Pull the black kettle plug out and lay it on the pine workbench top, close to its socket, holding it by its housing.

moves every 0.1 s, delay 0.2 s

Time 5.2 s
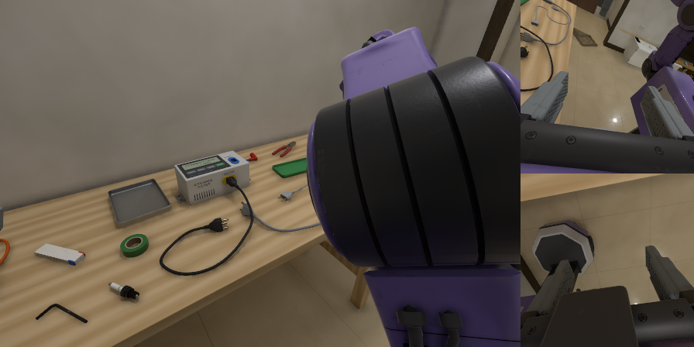C529 R548566357500600500582500557094e520517278 L426547297591528530538470412094e376571206

hold
R497501502
R493503506502500501497
R484507514503500502500
R474511523506501504497
R464515532507501505500
R456518539509501506496e488509515
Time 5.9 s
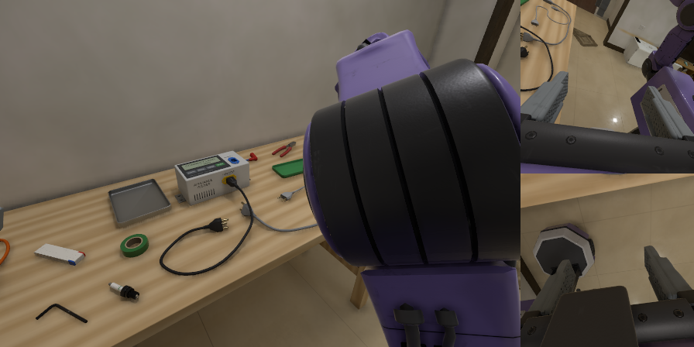C529 R546567359499600502582500557091e519517279 L426547297591528530538471412094e376571206

R452520543510501506500e486512517
R450521544511501507497e485513518
R449521545511501507500e487514518
R449520545511501507497e489513519
R449520545511501507500e494512520
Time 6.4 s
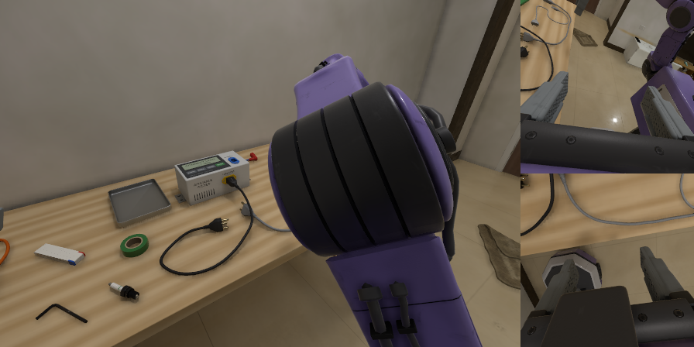C529 R527575376491598515583500555081e515521285 L426547297591528530538470412094e376571206

R449520545511501507497e499509520
R449520545511501507500
R449519545512501508496
R449520545512502508500
R449520544512502508500
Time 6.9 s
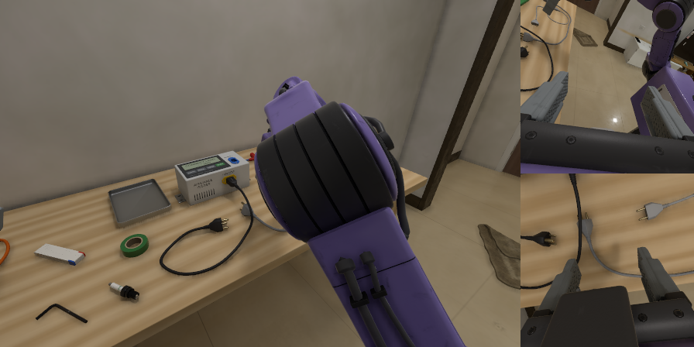C529 R508583392483595527584499554075e513526294 L426547297591528530538470412094e376571206

R451519542511501507500e488527525
R455517540510501506497
R463514533508501505500
R472510524507501504500
R483505515
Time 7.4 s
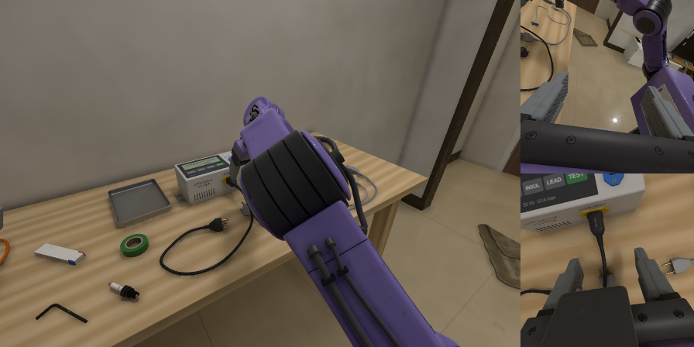C529 R488591410475588541585500553068e509535304 L426547297591528530538470412094e376571206

R492502507503500502500
R497500503
hold
hold
hold
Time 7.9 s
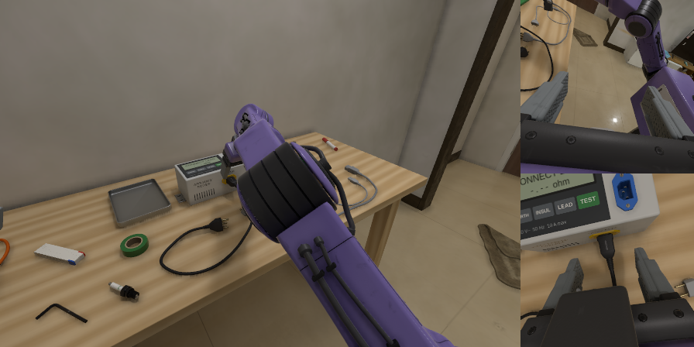C529 R480594416472584546585500552068e508540308 L426547297591528530538470412094e376571206

R499504501500499500493
R498509503500498500482
R496517506
R495523508500497500496
R494524509
R494521510
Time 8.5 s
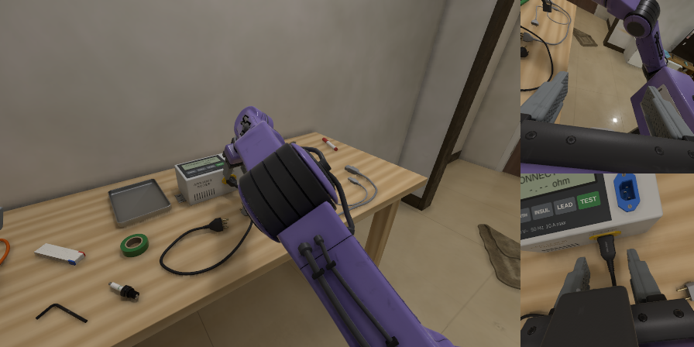C529 R480596417471584546585500553050e508541309 L426547297591528530538470412094e376571207

R494519509500499500500
R494516508
R496513507
R497509505500500500497
R498504503500500500497
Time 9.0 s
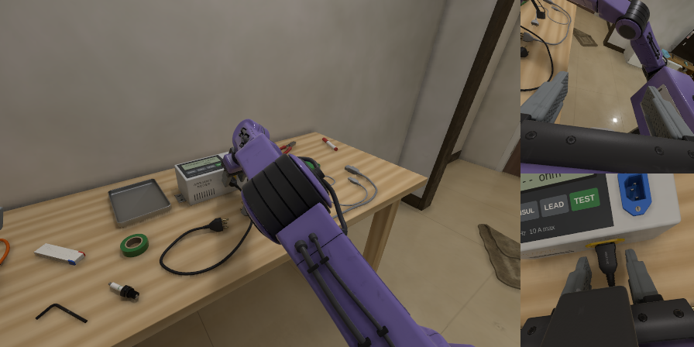C529 R477605421470584545583500555046e508547314 L426547297591528530538470412094e376571206

hold
hold
hold
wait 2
R500500500500500500460
R500500500500500500460
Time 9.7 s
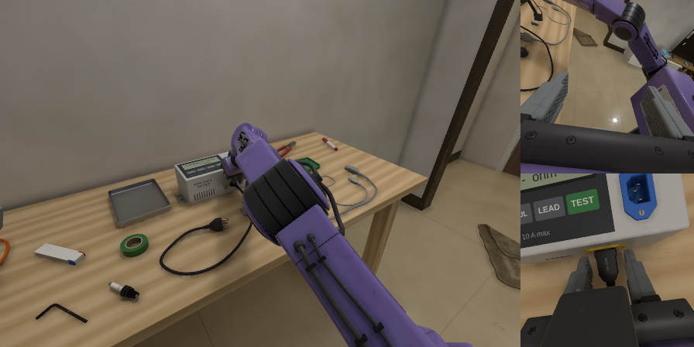C529 R476607422470584545583500555043e508549316 L426547297591528530538470412094e376571206

R500500500500500500474
hold
R500500499
R501500498
R502500497
R503500495
R505500493e495496493
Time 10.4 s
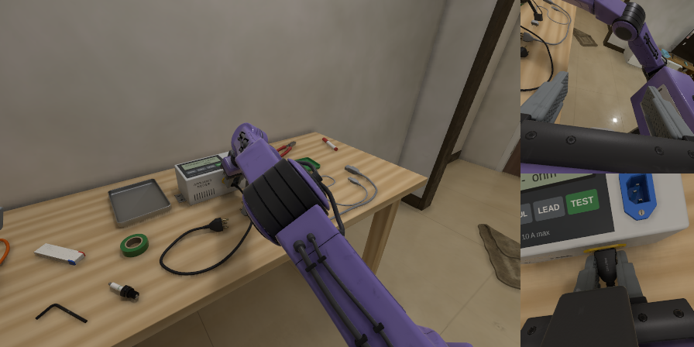C529 R476607422470584545583500555025e508549316 L426547297591528530538470412094e376571206

R506500490e495494492
R507500488
R508499486
R509499485
R509499485
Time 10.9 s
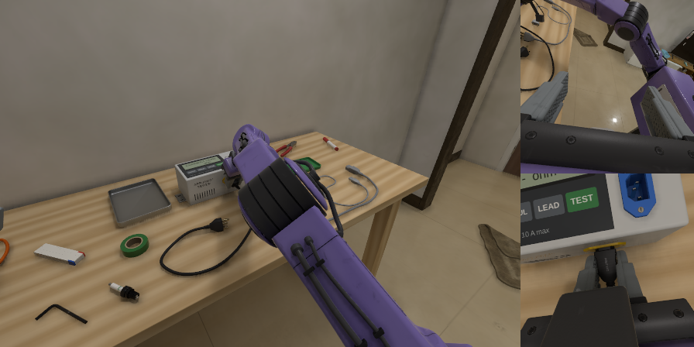C529 R477607421470583547584500555025e507547313 L426547297591528530537470412094e377571206

R508500489500500500500
R506501491
R505500493
hold
hold
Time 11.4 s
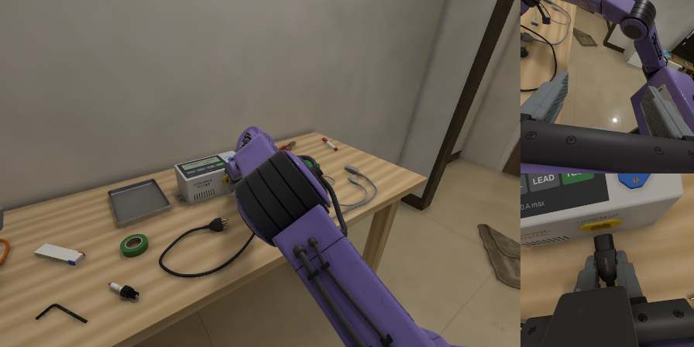C529 R480607416470584545583500555025e506543310 L426547297591528530538470412094e376571206

hold
R500500500
hold
R500500500
R503503502499500499500
R507506504497500498500
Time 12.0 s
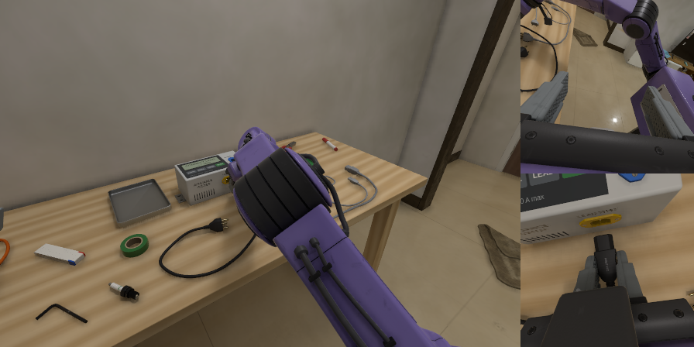C529 R481607415470584545583500555025e506542309 L426547297591528530538470412094e376571206

R513512508495500497500
R517517511494500496500
R519520512494500496500
R517520511494500496500
R513517507
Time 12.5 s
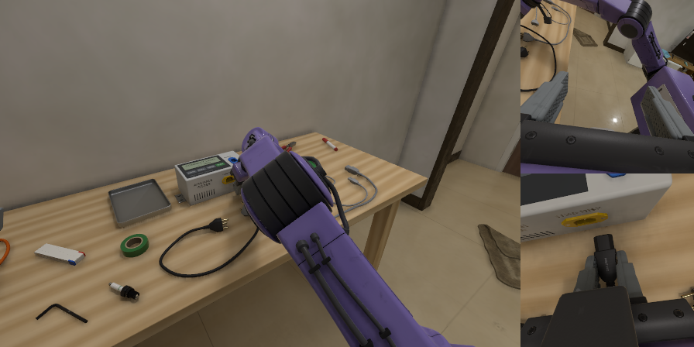C529 R485611418473587541583500555025e508545313 L426547297591528530538470412094e376571206

R507513504
R503510501499500499500
R501506500
R501504500
hold
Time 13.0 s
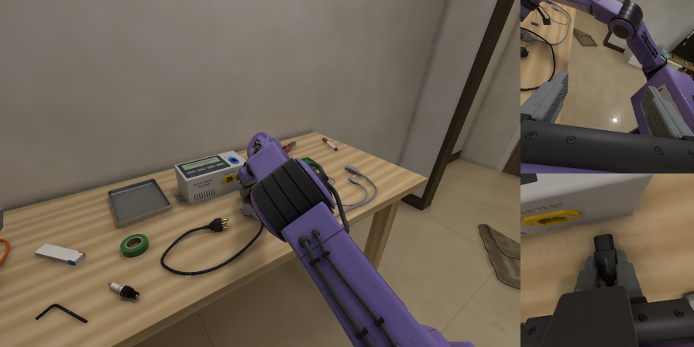C529 R489617420476590537583500555025e511550318 L426547297591528530538470412094e376571206

hold
R500501500
hold
R500501500500500500510
hold
R500500500500500500512
hold
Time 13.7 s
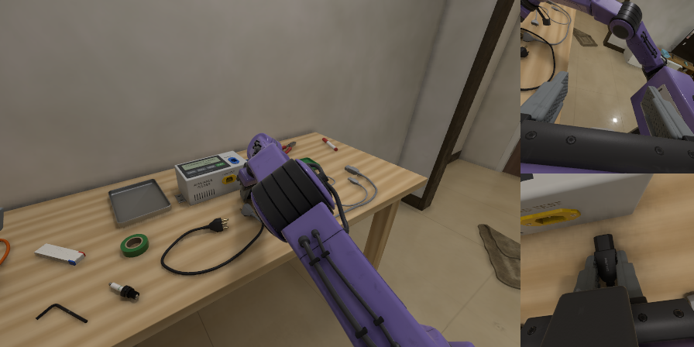C529 R489618420476590537583500555030e511550319 L426547297591528530538470412094e376571206

R499499500
R500496499
R501491498500500500503
R503481495
R505471492501500501510e499483488
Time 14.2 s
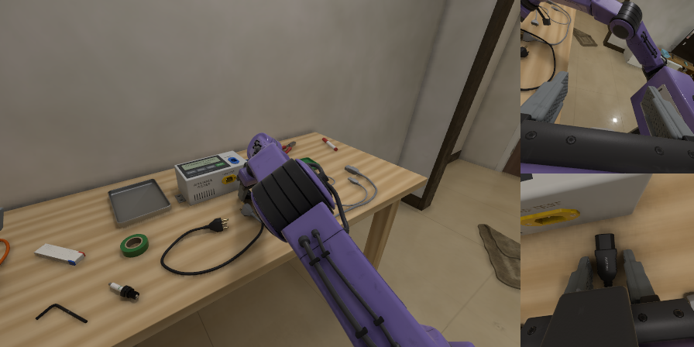C529 R489618420476590537583500555042e511550319 L426547297591528530538470412094e376571206

R506459490503500502500e500476482
R507450489505500503511e501471478
R507446489506500504500e504469476
R507447490506500504504e505471477
R506457492505500504500e505478481
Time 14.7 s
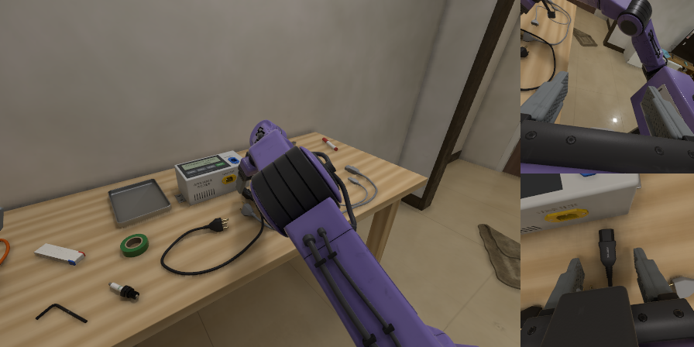C529 R491605417474588539583500555066e511543313 L426547297591528530537470412094e376571206

R504469494504500503500
R502482497
hold
hold
hold
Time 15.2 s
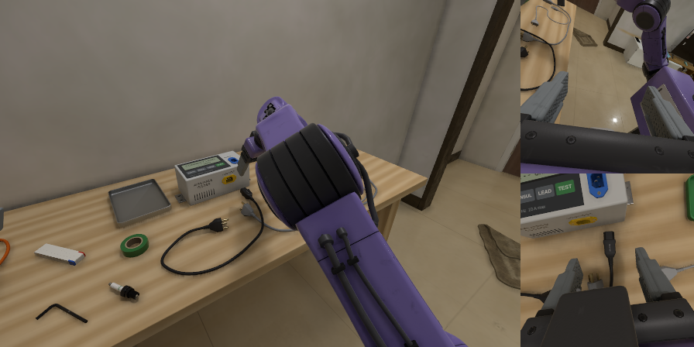C529 R493589414470584545583500555070e513534306 L426547297591528530538470412094e376571207

hold
hold
hold
hold
hold
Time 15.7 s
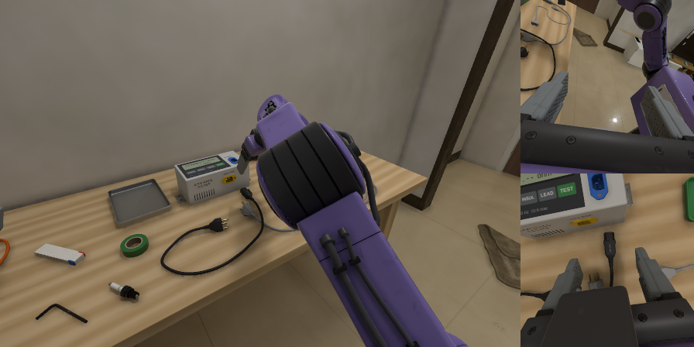C529 R493588414470584545583500555070e513534306 L426547297591528530538470412094e376571206

hold
hold
hold
hold
hold
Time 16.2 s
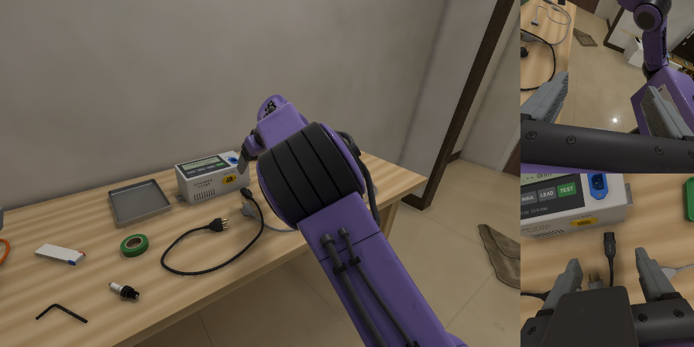C529 R493588414470584545583500555070e513534306 L426547297591528530538470412094e376571206

done
